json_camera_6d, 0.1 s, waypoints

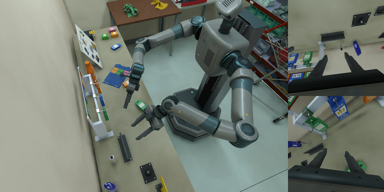R -117 52 1148, -30 84 45, 14 -43 89, 76. L -44 195 924, -66 61 44, 35 76 -54, 72. Base. Camera 1093, 0 -58 -81
{"right": {"position": [-0.117, 0.052, 1.148], "rotation": [-0.944, -0.329, -0.010, 0.140, -0.428, 0.893], "gripper": 0.076}, "left": {"position": [-0.044, 0.195, 0.924], "rotation": [0.666, 0.209, 0.716, 0.346, 0.764, -0.545], "gripper": 0.072}, "base": [0.000, 0.000, 0.000]}

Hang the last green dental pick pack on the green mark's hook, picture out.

{"right": {"position": [-0.078, 0.033, 1.182], "rotation": [-0.843, -0.214, 0.494, 0.535, -0.438, 0.723], "gripper": 0.076}, "left": {"position": [-0.044, 0.195, 0.924], "rotation": [0.666, 0.209, 0.716, 0.346, 0.763, -0.546], "gripper": 0.072}, "base": [0.000, 0.001, 0.000]}
